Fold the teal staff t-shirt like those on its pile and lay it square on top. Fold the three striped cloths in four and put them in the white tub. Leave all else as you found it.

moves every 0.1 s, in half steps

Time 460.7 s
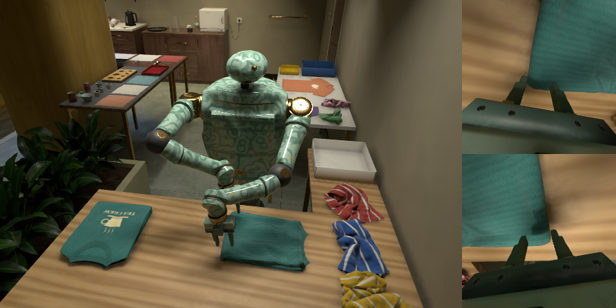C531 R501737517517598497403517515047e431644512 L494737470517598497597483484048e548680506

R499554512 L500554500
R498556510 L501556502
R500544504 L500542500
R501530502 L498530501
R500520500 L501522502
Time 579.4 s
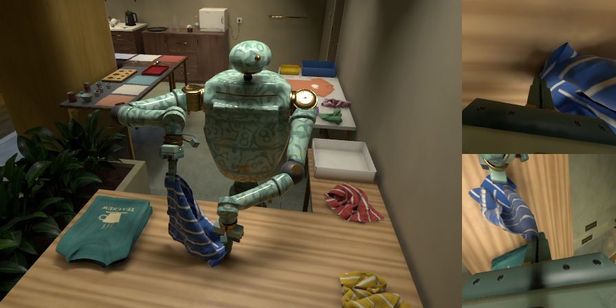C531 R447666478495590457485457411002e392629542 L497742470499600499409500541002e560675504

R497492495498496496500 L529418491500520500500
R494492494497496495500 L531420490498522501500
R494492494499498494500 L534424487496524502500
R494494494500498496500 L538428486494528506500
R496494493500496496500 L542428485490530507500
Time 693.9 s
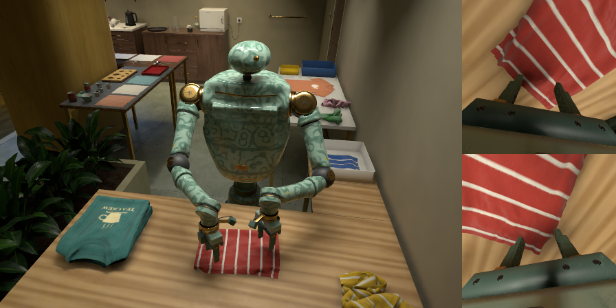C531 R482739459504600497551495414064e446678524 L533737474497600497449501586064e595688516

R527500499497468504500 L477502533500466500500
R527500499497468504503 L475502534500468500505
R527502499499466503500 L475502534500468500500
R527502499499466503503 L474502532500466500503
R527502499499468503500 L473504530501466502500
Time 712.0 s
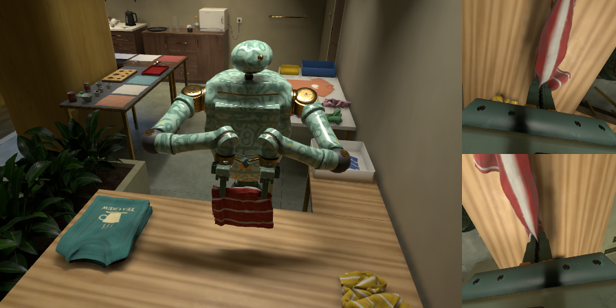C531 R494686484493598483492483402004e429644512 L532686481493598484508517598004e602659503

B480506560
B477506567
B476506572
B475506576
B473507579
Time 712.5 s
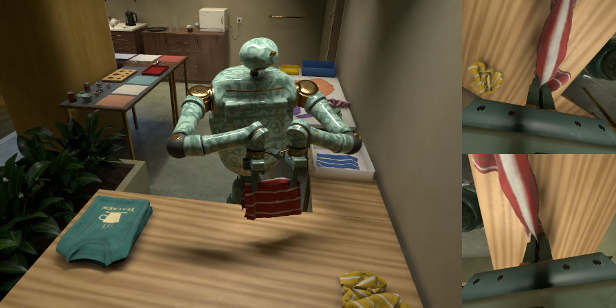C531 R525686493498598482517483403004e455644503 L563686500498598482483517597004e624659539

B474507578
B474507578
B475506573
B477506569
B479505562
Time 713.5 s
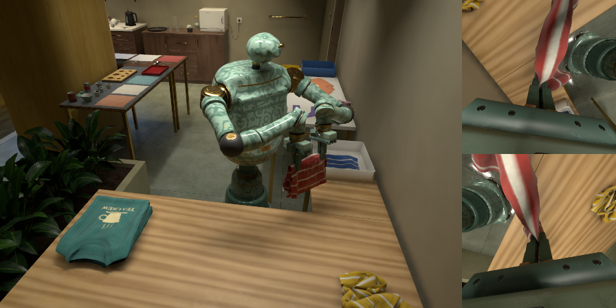C531 R569686525505598483556483419004e501644505 L600685548505598483444517581004e640659609

B499501506
B499504511
B498507523
B497511534
B497514545
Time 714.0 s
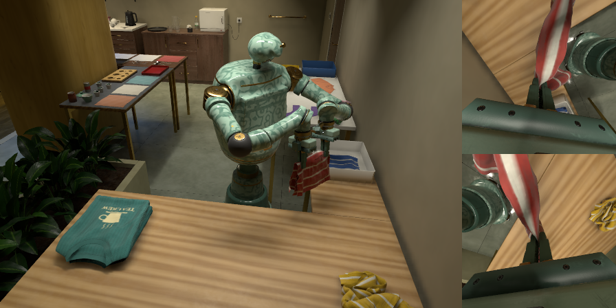C531 R577686531507598483562483423004e511644506 L607685555507598484438517577004e642659620

B496517554
R501500502 B495520562
B494522569
B493523573
B492525578
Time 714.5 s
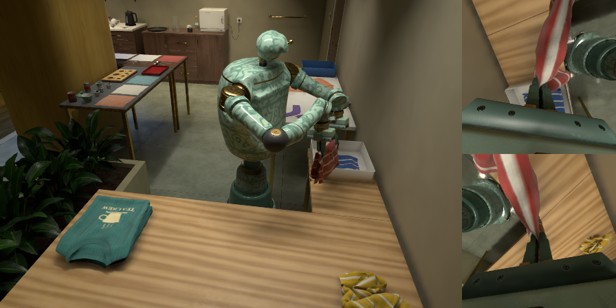C531 R604686556510598485578483440004e546644516 L627686586510598485422517560004e646659657

B493525578
B493524579
B493523576
B493523573
B494521566
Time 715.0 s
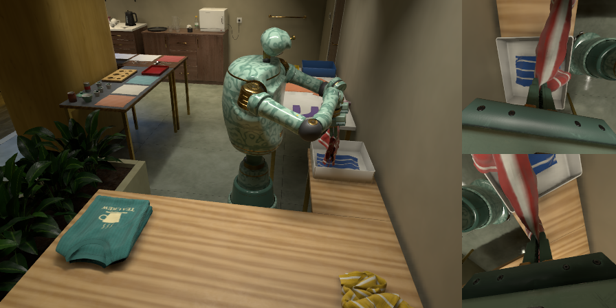C531 R627686593514598489592483465004e583644538 L641686629514598489408517535004e638659702

B495519560
B496516551
B497514542
B498510532
B498506520
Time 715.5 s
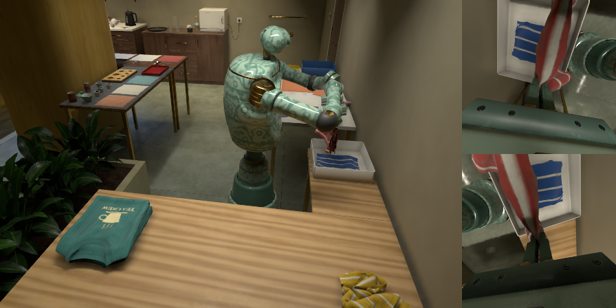C531 R636686619516598491597483482004e602644557 L643685657516598491403517518004e627659728

hold
hold
hold
hold
hold
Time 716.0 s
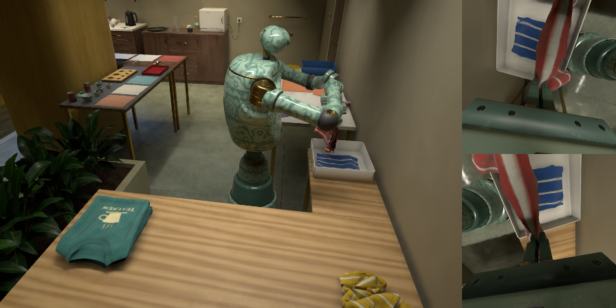C531 R636686621516598492597483484004e603644558 L642686659516598492403517517004e626659730

hold
hold
hold
hold
hold
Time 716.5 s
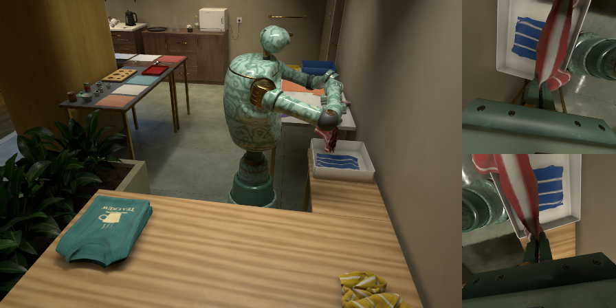C531 R636686621516598492597483484004e603644558 L642685659516598492403517517004e626659730

hold
hold
hold
hold
hold
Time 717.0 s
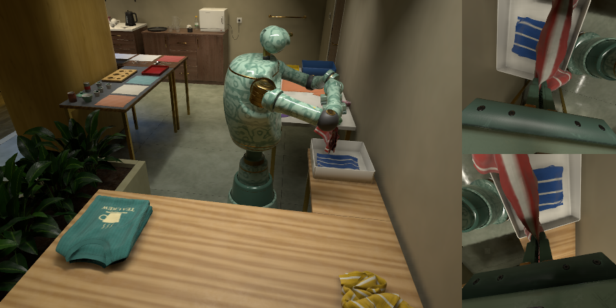C531 R636686621516598492597483484004e603644558 L642685659516598492403517517004e626659730

hold
hold
hold
hold
hold
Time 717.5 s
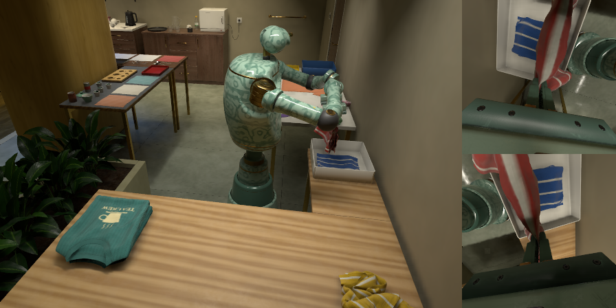C531 R636686621516598492597483484004e603644558 L642685659516598492403517517004e626659730

hold
hold
hold
hold
hold
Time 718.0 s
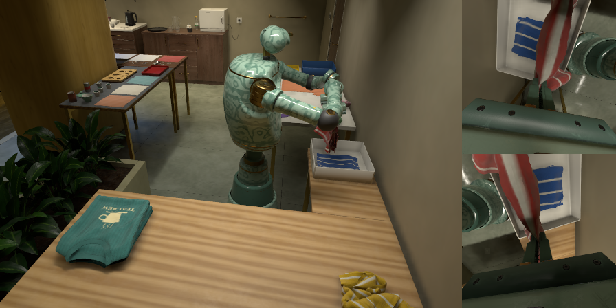C531 R636686621516598492597483484004e603644558 L642685659516598492403517517004e626659730

hold
hold
hold
R509518500 L509518500
R518538500 L516538500500498500500
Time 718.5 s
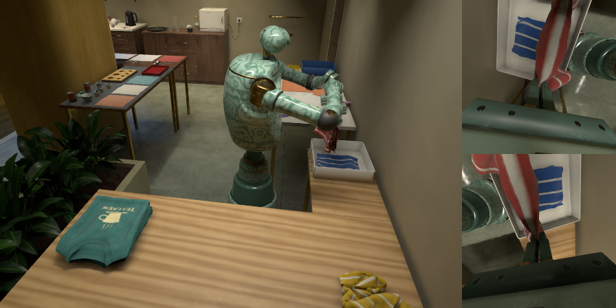C531 R637687621516598492597483484004e603645559 L643687659516598492403517517004e625660730

R518548500500498500500 L516548500
R512546498 L511548499
R504546498 L503546501e474548494
R497546499 L496546502
R492546502e484540504 L492546502
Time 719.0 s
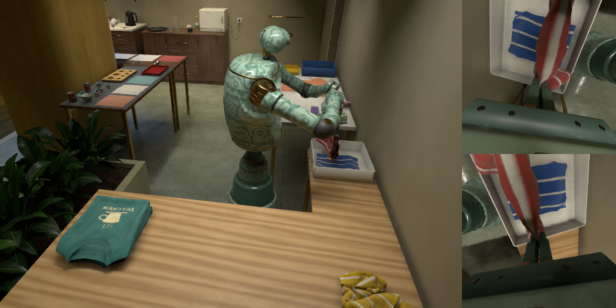C531 R639700621516598492597483484004e600656560 L645700659516598492403517516004e619672729

R484544504e481538503 L485544501
R472540503 L472542503
R466536504501500502500 L464538505
R475532504 L475532504501500502500
R489532501500500504500 L490532503501498506500
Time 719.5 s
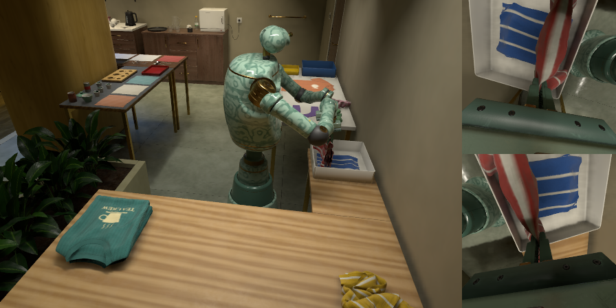C531 R633711622515599492597484484004e596664560 L639711660516598492403517516004e612680730

R514532497501500506500 L513532500502498508500
R531532495502500508500 L534532496502500508500
R542528493501500506500 L542528493501500506500
R542526493501500506500 L542526493500500504500e498510474
R539526493501500506500 L540526494500500504500
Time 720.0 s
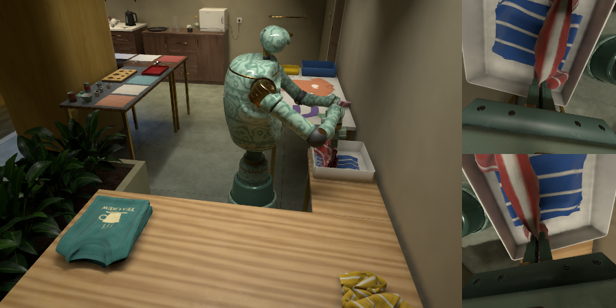C531 R641720620509599493598490484004e596668564 L647719659509599494402510516004e611682725

R538526495500500504500 L537528494500500504500
R538526495500500504500 L537526494500500504500
R537530494502498504500 L537528494500500504500
R537530494502500504500 L536530495500500504500
R534532496500500504500 L534532496500498504500
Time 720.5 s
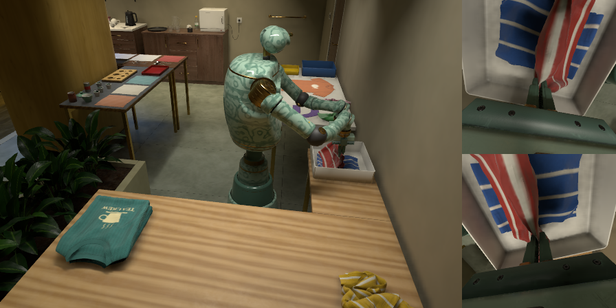C531 R651728619503600494599496484004e598670571 L657728657503600494401504516004e612682718

R534534496500500504500 L534534496500498504500
R531534495502500504500 L532534496502500504500
R531534495502500504500 L531534495502500504500
R531536495500500504500 L530536493500500504500
R530538497500500504500 L529538496500500504500
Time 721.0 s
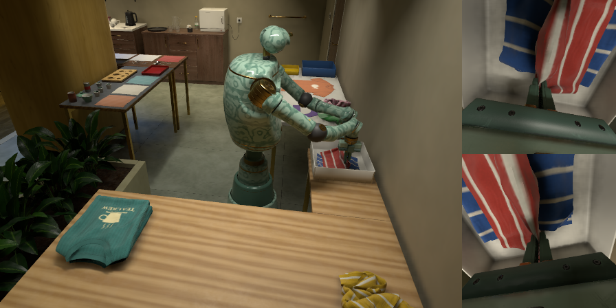C531 R660738617498600495599501484004e601670582 L666738655498600495401499516004e615679709

R526536498500498504500 L526536498500500504500
R517520498 L517520498
R506504499500500500500
L500498500
hold
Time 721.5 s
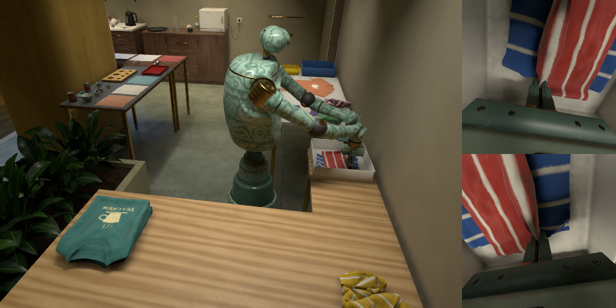C531 R663743617495600495599504484004e603668590 L669743655496600495401497516004e616677703

R500498500501500497511 L500500500500500500512
R506498499500500496500 L506500499501500497500
R511496499499500494521 L511498499499500494524
R513496500500500491500 L512498498498500492500
R514498497499500489514 L514500497499500489514
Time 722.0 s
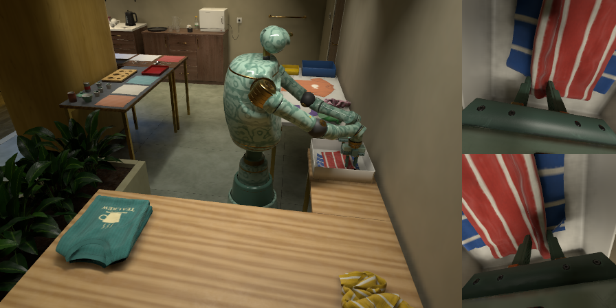C531 R665743617500600495599499484030e603668589 L671743655500600495401501516030e617677704

R514498497497500490500 L516498496499500489500
R514498497498500492500 L514496497498500492500
R517498498500500491500 L515498499498500492500
R517498498499500489500 L517498498499500489500
R519498497499500489500 L520498499499500489500
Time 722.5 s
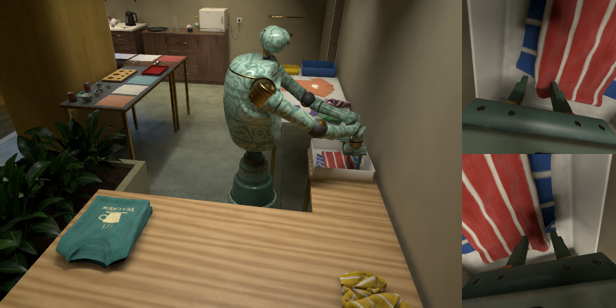C531 R670742616509599493598490484044e603668589 L676742654509599493402510516044e617676704

R519496497500500491500 L519496497497500490500
R519494497498500492500 L519496497498500492500
R517490498498500492500 L517490498500500491500
R511472499499500494500 L511472499
R502450499 L502450499
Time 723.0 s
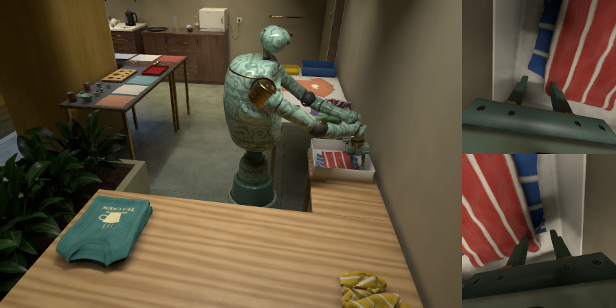C531 R675740615516598492597483484044e603667588 L681740653516598492403517516044e617676705

R491428500500500496500 L491428500498498496500
R483416502498500492500 L483416502498500492500
R475424504499500494500 L476426506498500492500
R471440504500500496500 L472440506500500496500
R471448504500500496500 L471448504501500497500
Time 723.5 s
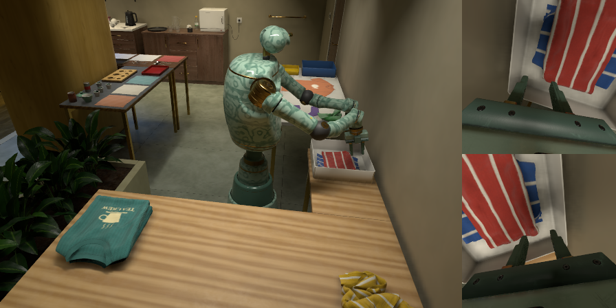C531 R670721616522597491596477485044e602665575 L676721654521597491404523516044e617677713

R471450504 L471448504500500496500
R464454505498500496500 L467454506500500496500
R461456507 L460458506498500496500
R458460507500500496500 L458460507499500498500
R462464505 L462462505501500497500
